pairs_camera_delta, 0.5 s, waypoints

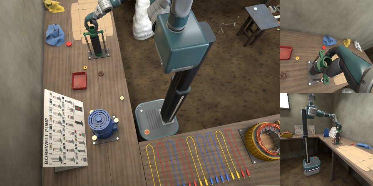R -316 -421 1271, -7 58 81, -93 -32 15, 31, tips 17 23 125, 23 69 125, 6 70 124, -10 43 56, -22 42 51. Base. Camera 2036, 3 -43 -90

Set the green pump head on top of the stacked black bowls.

position x=-1 y=+3 z=+6 grip=-15 thumb thumb_x=+0 thumb_y=+26 thumb_z=-8 index index_x=-2 index_y=-14 index_z=-4 middle middle_x=+0 middle_y=-16 middle_z=-7 ring ring_x=+0 ring_y=-1 ring_z=+0 little little_x=+1 little_y=-1 little_z=+0 | base forward=+0 left=+0 turn_left=+0.0
